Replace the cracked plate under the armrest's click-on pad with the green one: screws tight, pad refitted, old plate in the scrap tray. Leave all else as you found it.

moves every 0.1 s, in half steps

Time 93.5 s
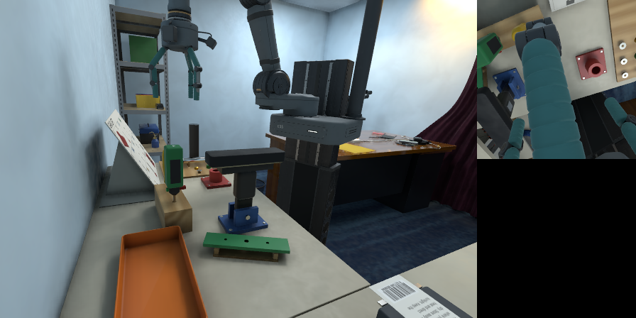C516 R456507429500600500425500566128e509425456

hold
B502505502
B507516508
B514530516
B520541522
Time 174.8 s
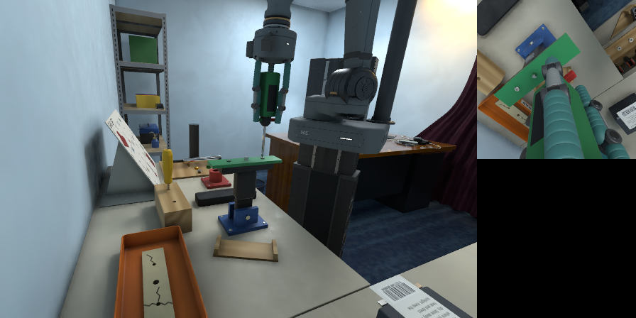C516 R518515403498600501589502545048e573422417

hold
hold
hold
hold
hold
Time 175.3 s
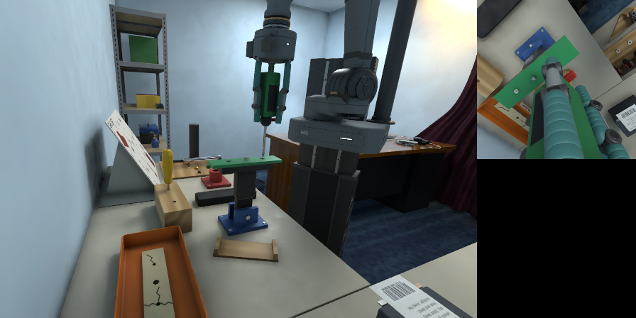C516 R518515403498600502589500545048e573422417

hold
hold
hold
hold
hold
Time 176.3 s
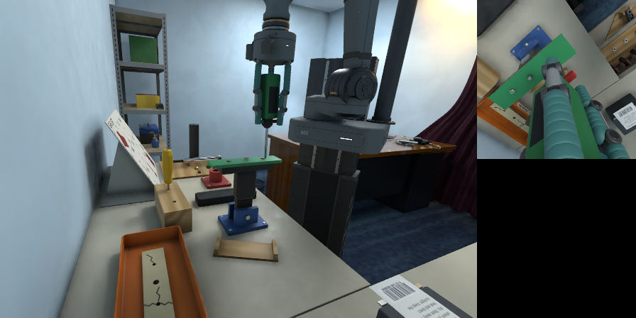C516 R519516402500600500589500545048e572422417

hold
hold
hold
hold
hold
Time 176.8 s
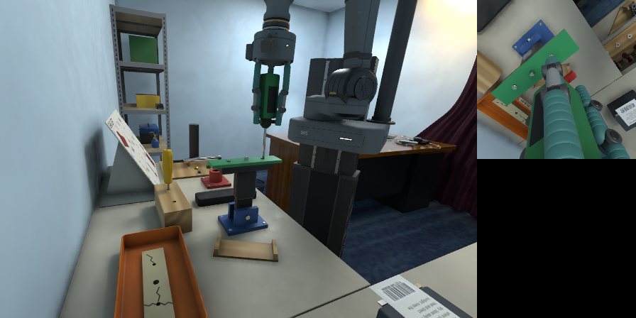C516 R518516402497600498589503545048e573421417

hold
hold
hold
hold
hold
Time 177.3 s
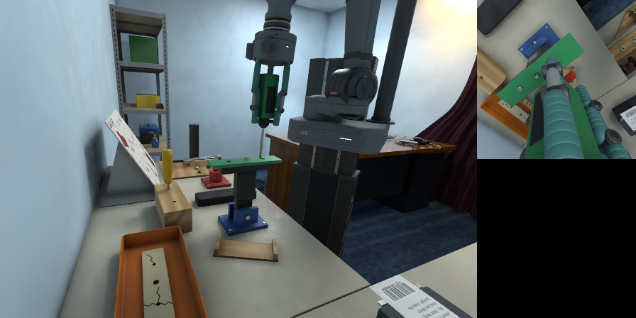C516 R517516403495600501589504545048e574422417

hold
hold
hold
hold
hold
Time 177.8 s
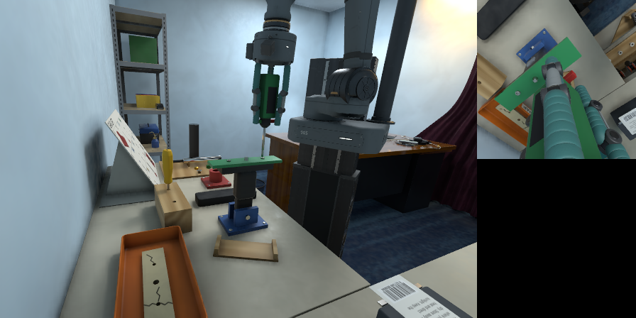C516 R518516404498600504589500545048e573422416

hold
hold
hold
hold
hold
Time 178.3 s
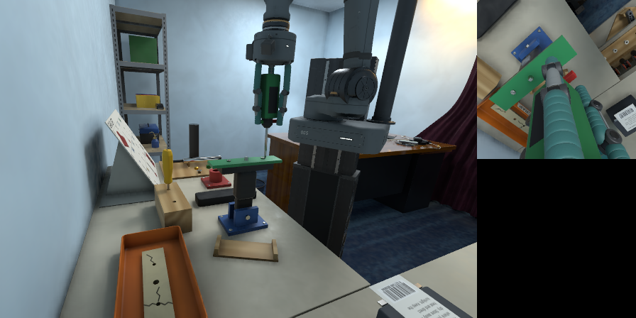C516 R519516403500600501589499545048e572422416

hold
hold
hold
R496506511
R498498510508498501500
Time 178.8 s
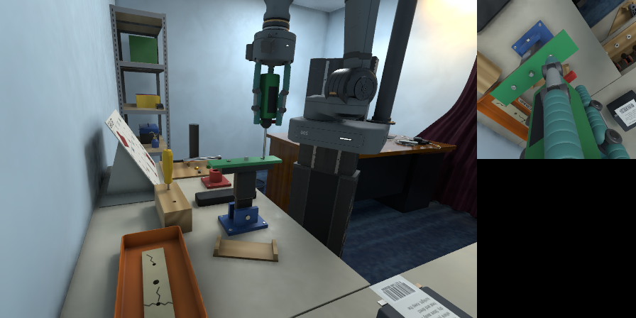C516 R518516402498600498589502545048e573422417

R501494509509494499500
R501490509507490498500
R503484510
R503478510
R501474503502506501500
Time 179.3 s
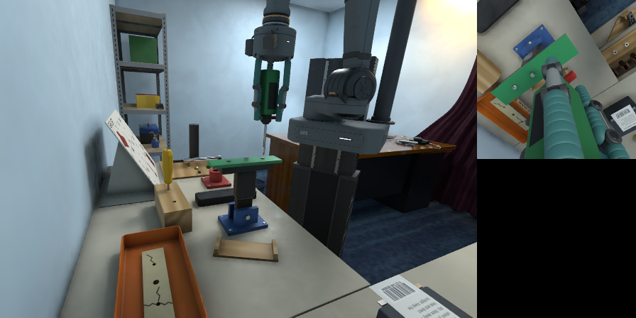C516 R518513403499600501587501549048e574422417

R501474498500510500500
R498474499
R500476500500502500500
R500486500
hold
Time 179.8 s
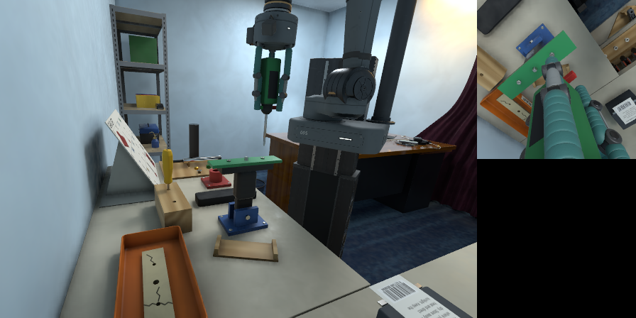C516 R518507403498600501589501545048e575421418

hold
hold
R500514500
R500530500499500502500
R500534500
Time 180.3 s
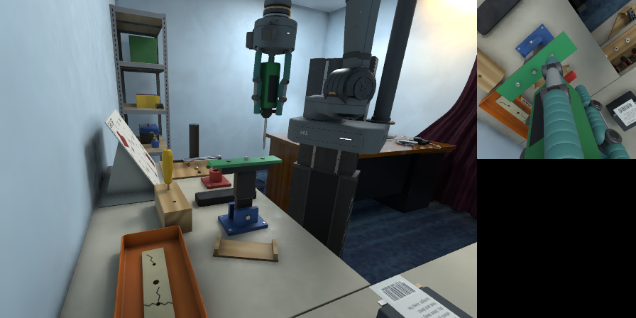C516 R518510403498600501589501545048e575421417

R500528500
R500520500
R500516500
R500514500
R500518500
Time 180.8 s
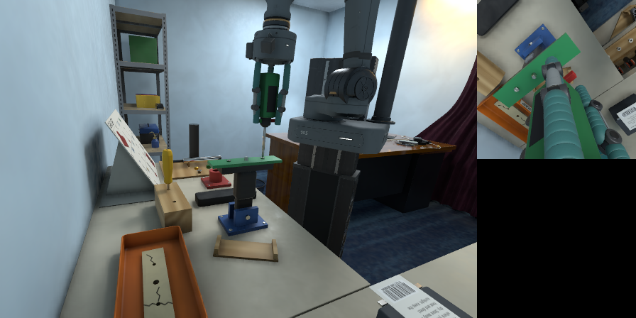C516 R518515403498600501589502545048e573421417

R500518500
hold
hold
hold
hold
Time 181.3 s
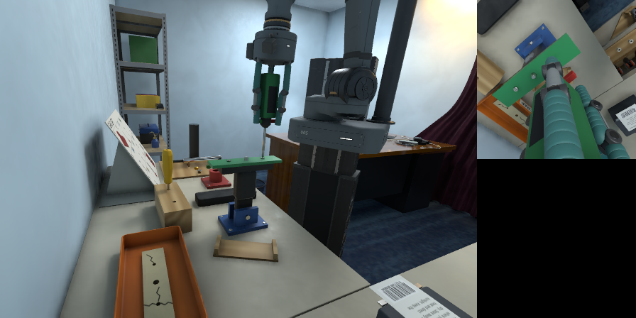C516 R518516403497600501589502546048e573421417

hold
hold
hold
hold
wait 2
R500508500
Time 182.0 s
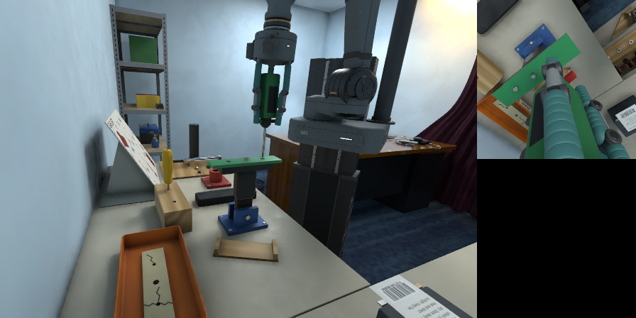C516 R518516403497600501588502547048e573421417

R500500500501502498500
R500494500501498498500
R500488500500494500500
R497466501500496500500
R496444500
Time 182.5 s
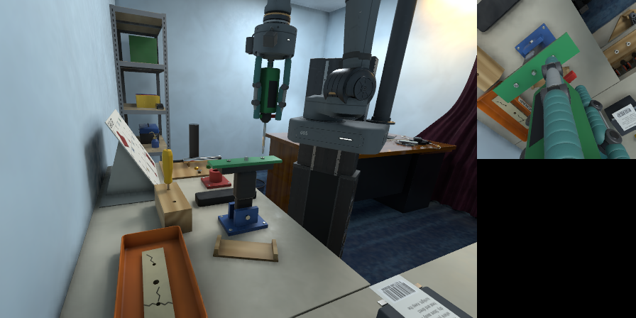C516 R518511403497600501587502549048e574422417

R478438496
R457444494500502500500
R433468491
R416496489500502500500e420508479
R408520487
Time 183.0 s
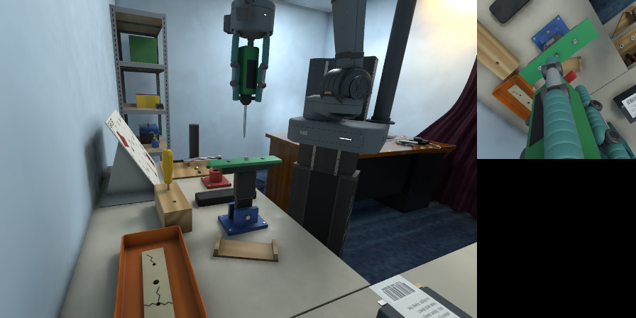C516 R502502400499600502588500548048e562422415

R406532487499502502500
R404538486
R404540488
R406542487499502504500
R411546486
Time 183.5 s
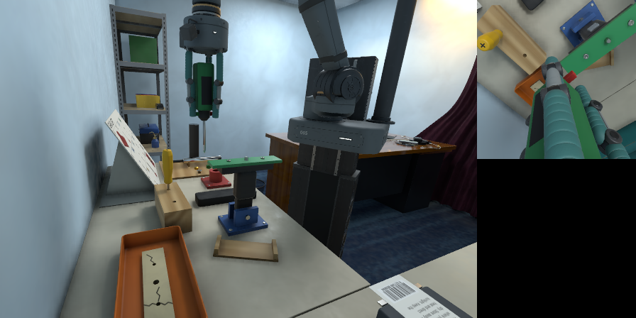C516 R476514396499600502589500546048e536429410

R416556489499502504500
R425566490
R439576491
R455582493499502504500
R475574497
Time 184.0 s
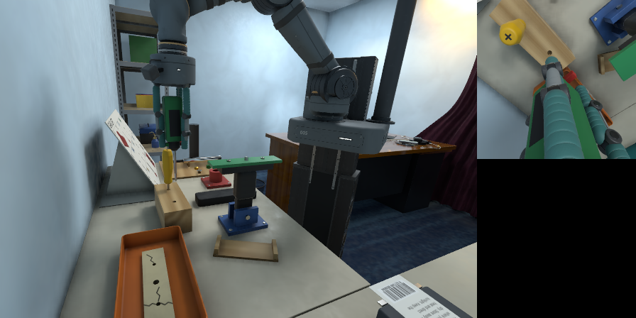C516 R460532394499600502589500545048e516441407

R492556499
R500528500
R502506501
hold
hold
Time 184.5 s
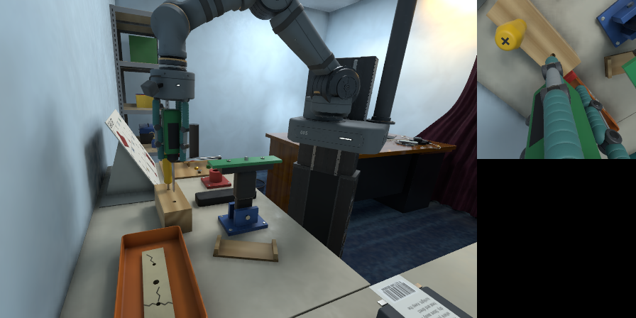C516 R459540394497600502589502545048e514444406

R500522500
R501546498500502500500
R501558498
R501558498e488534493
R502558501
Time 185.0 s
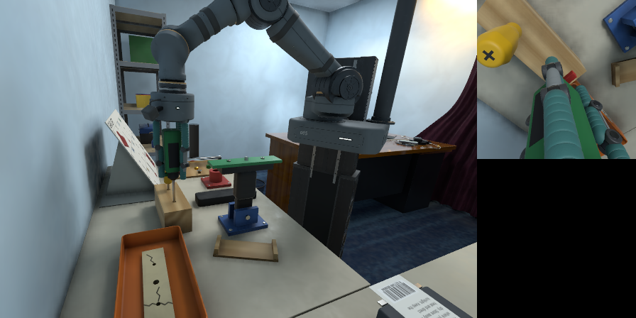C516 R459554393498600502590501544048e511450405

R502556501
R499546502500500500500
R500532500
R500514500
hold
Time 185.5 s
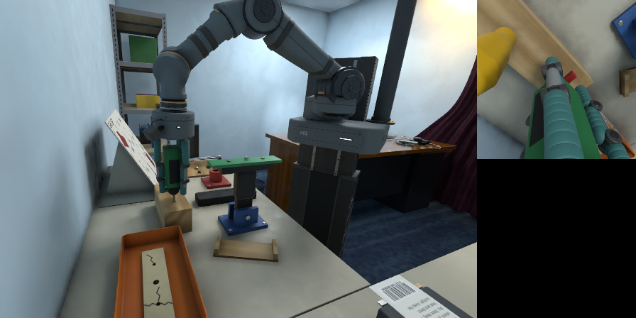C516 R459563393498600501590501544048e509456404

hold
R500502500500500500527
hold
hold
hold
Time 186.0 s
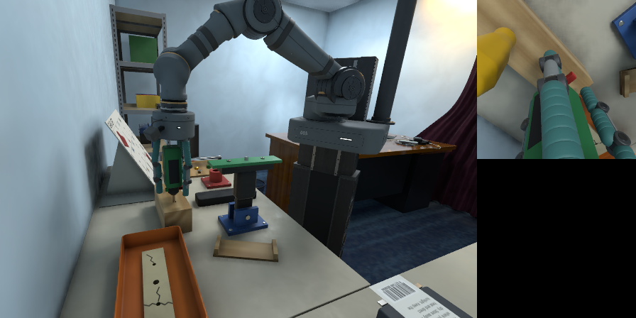C516 R459563393498600501590502544069e509456404

hold
hold
hold
hold
R500464500
R500426500
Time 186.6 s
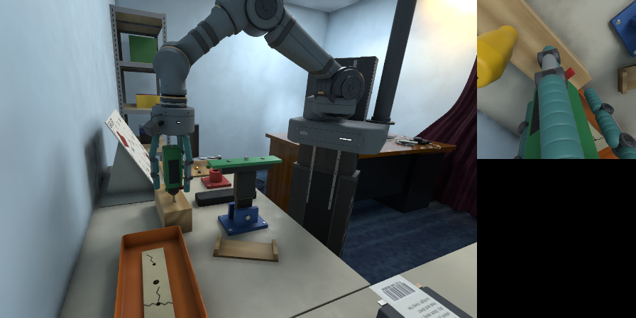C516 R459558393497600501590502544075e510454404

R502404501
R502398501500500500529
R500398500
R501404503501496498500
R509428514501484498500
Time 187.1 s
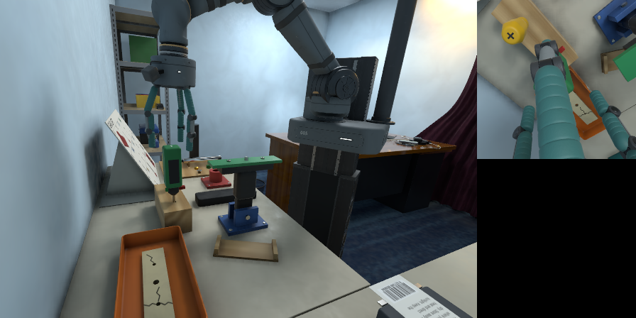C516 R459531394497600501589503546095e517442407

R521454530499470497500
R534476546499464497500
R542492557501464498500
R547502561501462498500
R547508561501462498500
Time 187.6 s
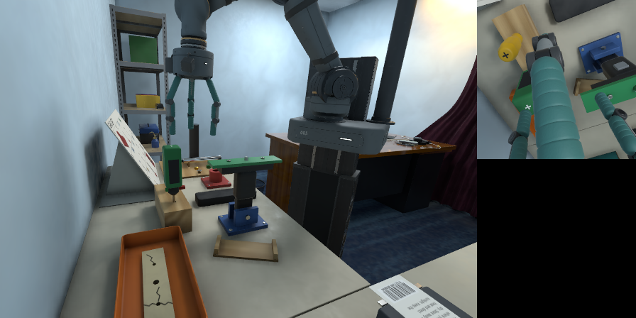C516 R468527407497600500570502571104e526433414

R546512559501464498500
R546514559501464498500
R544520558501464498500
R542528557501464496500
R540538552501464496500
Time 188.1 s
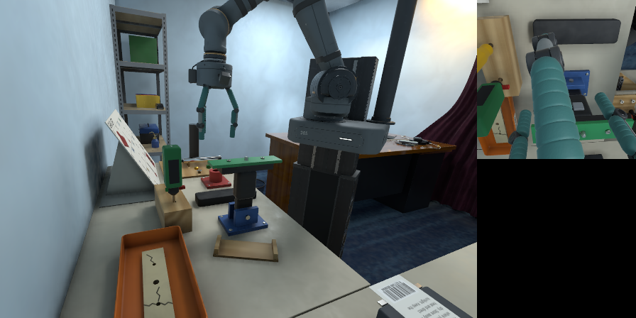C516 R481533425499600499538502592104e533429421

R535548548501464498500
R531556540501464498500
R527562534503462499500e486518514
R519566527502462501500e479524515
R517570522500464500500
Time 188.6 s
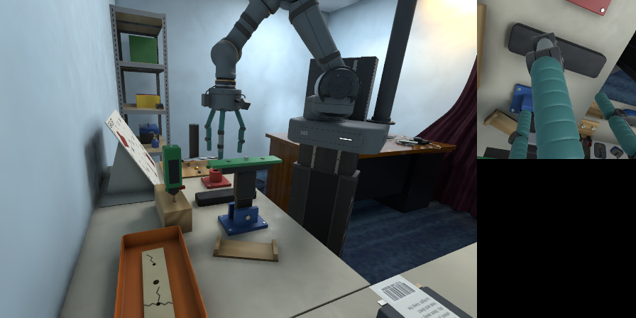C516 R489550434499600499503501600104e530432426

R512572518501464498500
R507574514503464499500
R507574509502464501500
R507574505500464500500
R503568503500470500500e470546512
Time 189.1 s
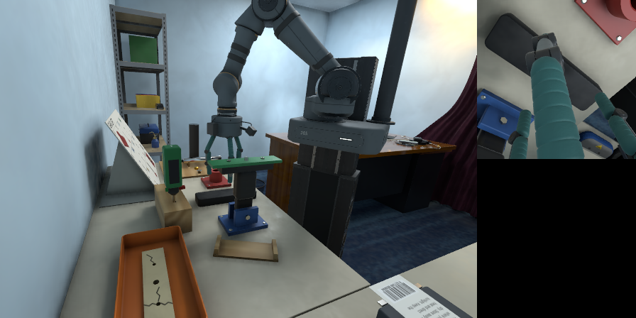C516 R491569437501600500471501596104e518443431

R499558502501478503500
R500532500501486503500
R500508500
R499500502500500500500
hold
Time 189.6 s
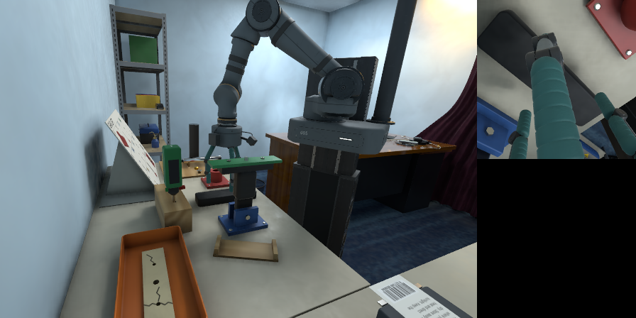C516 R491577438500600500461500592104e515449432

R500502500
R499520502
R499542504500500500489
R499550504
R499546502
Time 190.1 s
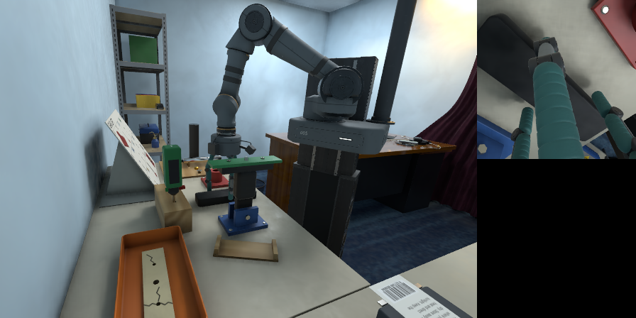C516 R491584438501600500461500592096e510455433

R502528501
hold
hold
R500498500500500500460
R500500500500500500460
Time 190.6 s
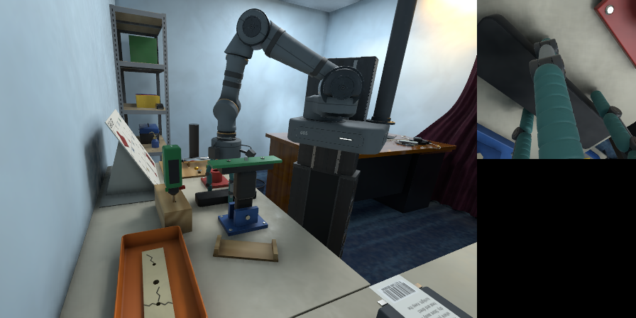C516 R491588438500600500461500592092e509458434

R500500500500500500460
R500500500500500500460
R500500500500500500460
R500500500500500500490
R500500500500500500490
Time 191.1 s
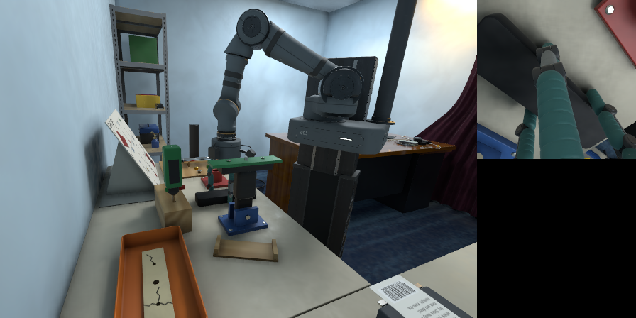C516 R491588438500600500461500592082e509458434

R500500500500500500490
hold
hold
hold
hold
R500466500
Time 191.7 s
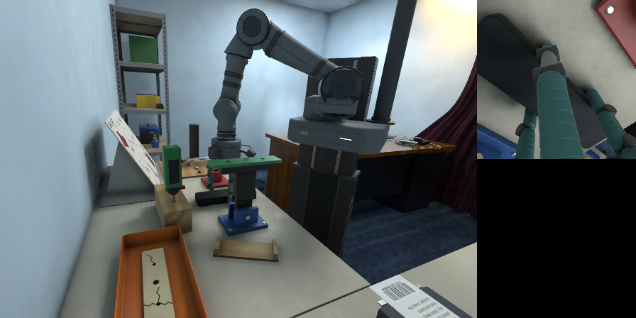C516 R491588438500600500461500592081e509458434

R501432498
R501406496
R504394491500500500500
R504390484
R507392477
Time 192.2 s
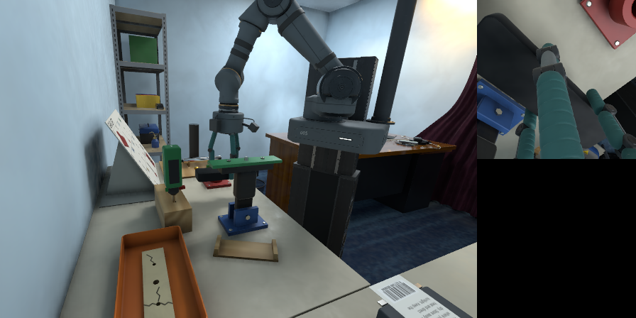C516 R492563436499600500461500592081e523439429

R511396468
R514402458
R518410443
R522422429
R527438416
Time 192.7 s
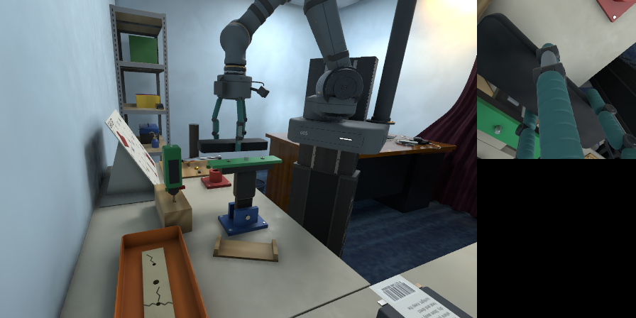C516 R496537423500600500461500592081e543427420

R530454407
R530472407
R527488416
R518510445
R508526473
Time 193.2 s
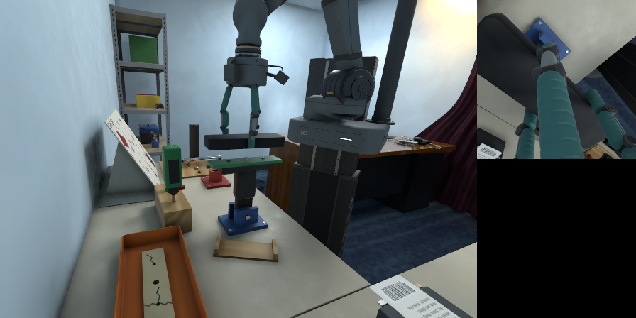C516 R503530402500600501461499592081e552425412

R501522492
hold
hold
hold
R502510501
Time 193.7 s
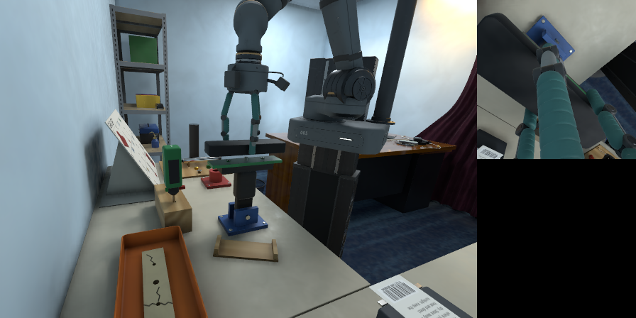C516 R504534400500600500461500592081e551426412

R502520501
R502520501502500501500
R502516501
R502516501
R500514500
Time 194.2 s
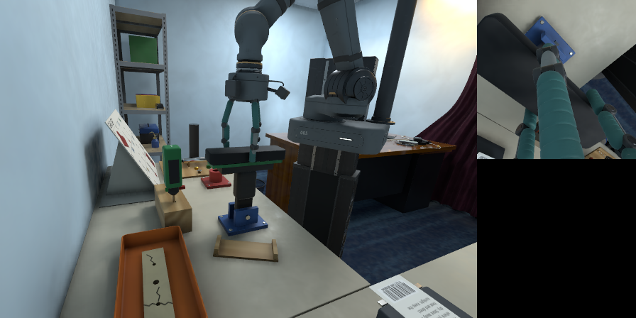C516 R504539400500600501461499592081e549427411

hold
R500502500500500500500
hold
hold
R500510500
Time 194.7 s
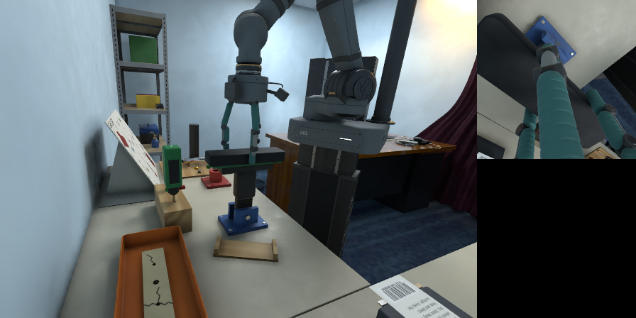C516 R504540400500600500461500592081e548428411

R500516500
R500524500
R500530500
R500532500
hold
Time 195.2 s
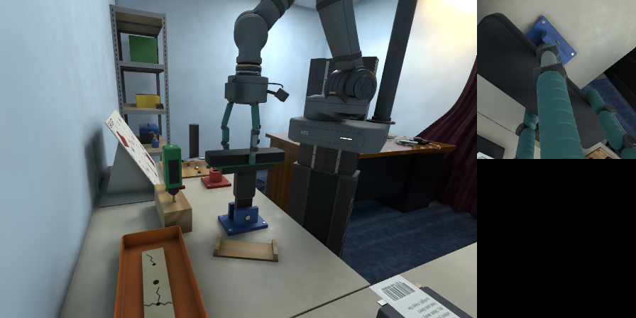C516 R504540400500600499460501592081e547428411

hold
R500522500
R500514500
R500504500
R500496500
hold
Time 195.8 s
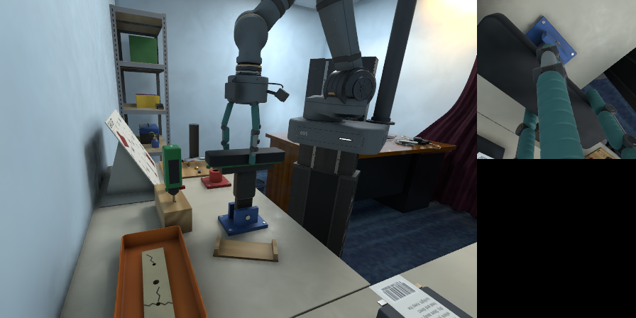C516 R504540400500600499460501592081e548428411

R500494500
hold
R500498500
R500498500
R500488500
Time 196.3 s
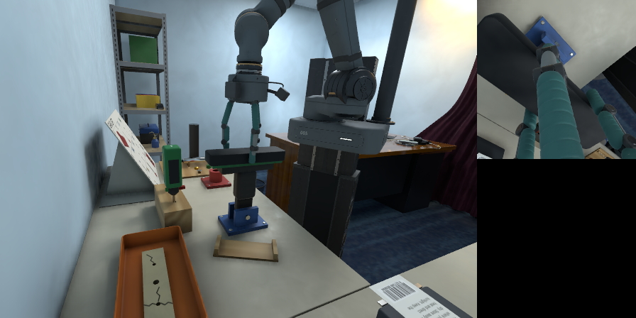C516 R504540400500600500461499592081e549427411

R500476500
R500474500
R500478500
R500488500
hold
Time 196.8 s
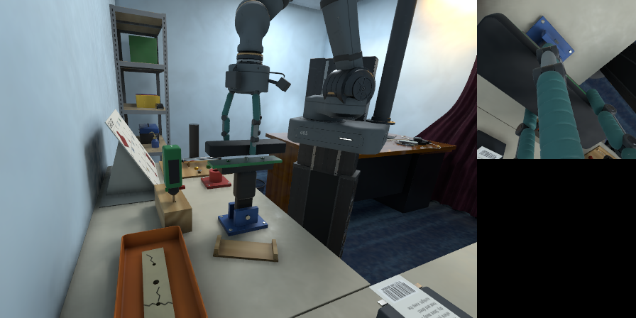C516 R504534400499600500461499592081e552426412

R500500500
hold
R500500500
R500510500
R500520500
R498520499
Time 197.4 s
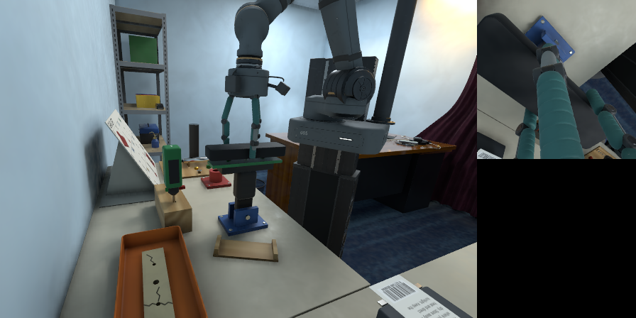C516 R504537400500600500461500592081e550426411

R498516499
R499514502
R501514503
R500508500
R498502499
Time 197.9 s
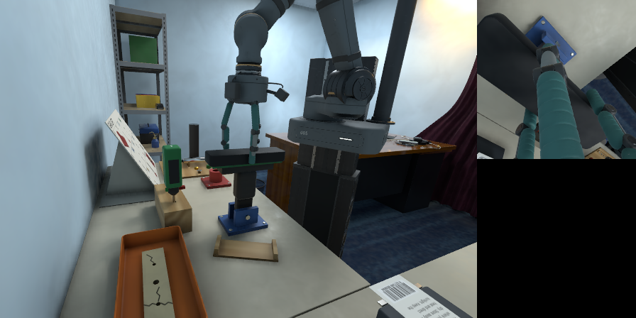C516 R504540400500600500461500592081e548427411

hold
R500500500500500500500
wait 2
R500508500
R500516500
R500524500
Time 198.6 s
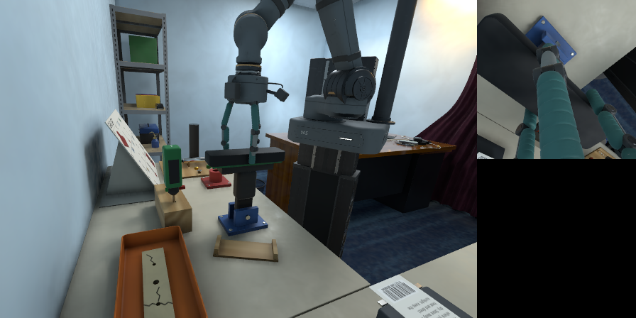C516 R504540400500600499460501592081e547427411

R500532500
R498532499
R495502496
hold
hold
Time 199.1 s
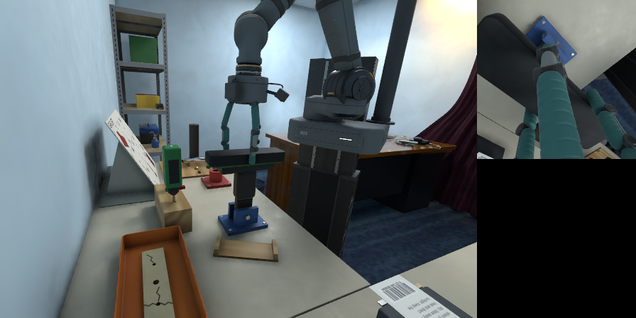C516 R504540400500600499460501592081e548427411

hold
hold
R496502499
R496500499
hold
R497498497
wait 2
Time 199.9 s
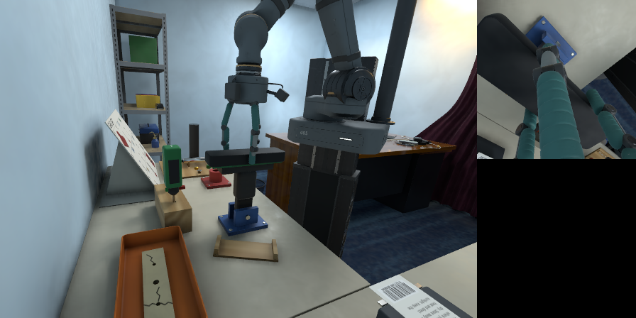C516 R504540400500600499460501592081e548427411

hold
R496496499
hold
hold
R497498497500500500523
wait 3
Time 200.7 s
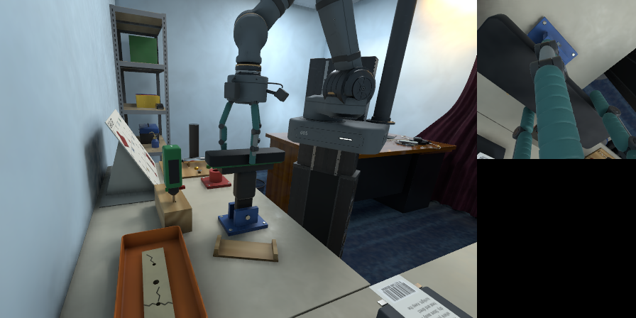C516 R504540399500600499460500592095e548427411

R499500502
hold
R500484500500500500524
R500456500
R500432500
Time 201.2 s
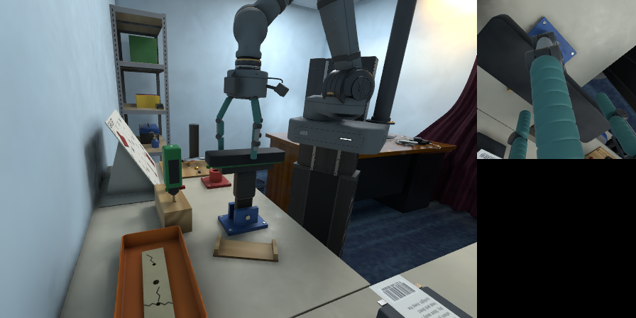C516 R504535400500600499460500592109e550426412

R501416498
R501416498
R500428500
R500450500
R500478500
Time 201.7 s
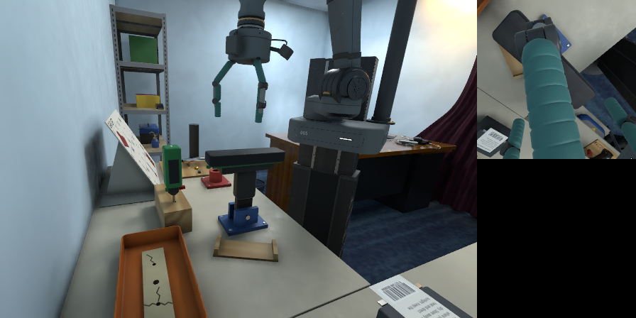C516 R504515400499600499460500592128e559423414

hold
hold
hold
hold
hold
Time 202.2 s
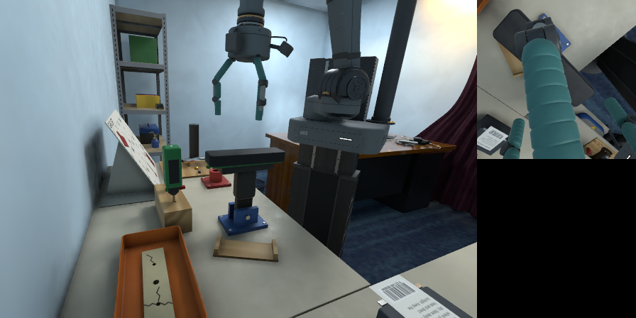C516 R504515400500600499460500592128e558423414

hold
hold
hold
hold
hold
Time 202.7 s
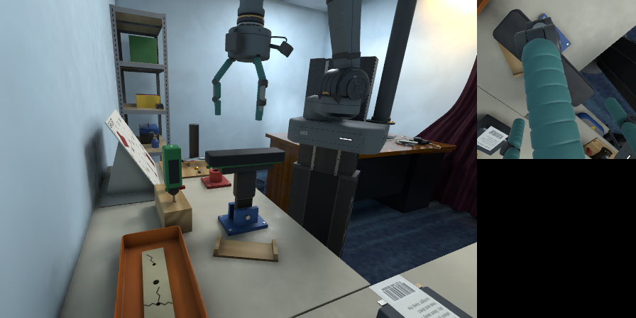C516 R504515400500600499460500592128e558423414

done
